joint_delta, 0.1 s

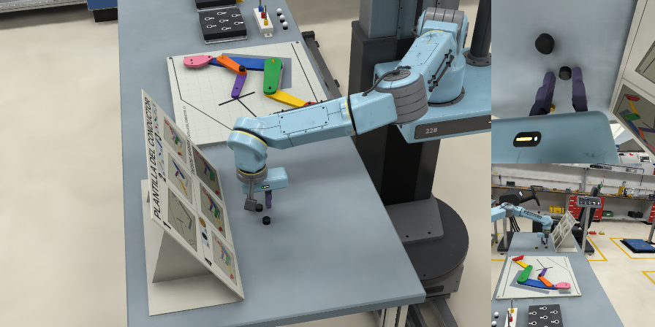R joints 30 81 -72 74 50 90 52, 366 -551 16, 1 0 -100, 0 -100 0, 28. Torso joints 514. Base. Camera 1469 -710 1061, -76 10 -64, 17 98 -5

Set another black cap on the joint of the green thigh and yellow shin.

R498499500506507495497472 B500500500
